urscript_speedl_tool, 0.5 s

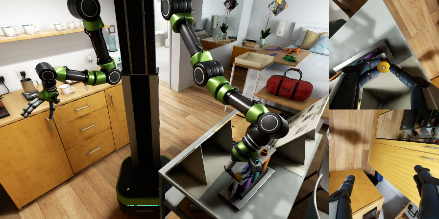R -646 546 823, -45 77 -46, -29 -61 -74, 126, tips 0 -75 146, 12 74 147, -12 74 147. L 275 590 483, 2 100 0, -100 2 -8, 17, tips 0 19 144, 12 -16 145, -12 -15 146. Base. Camera 744, 0 53 85, 100 0 0

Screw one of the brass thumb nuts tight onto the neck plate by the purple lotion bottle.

speedl(in_tool([0.000, 0.000, 0.000, 0.00, 0.00, 0.00]), a=5) # right
rq_move(0) # right
set_thumb([0.000, 0.000, 0.000]) # right
set_index([0.000, 0.000, 0.000]) # right
set_middle([0.000, 0.000, 0.000]) # right
speedl(in_tool([0.003, -0.002, 0.002, 0.01, -0.01, -2.11]), a=5) # left
rq_move(208) # left
set_thumb([0.000, 0.021, 0.005]) # left
set_index([0.000, -0.016, 0.003]) # left
set_middle([0.000, -0.016, 0.004]) # left
set_base([0.000, 0.000, 0.000])
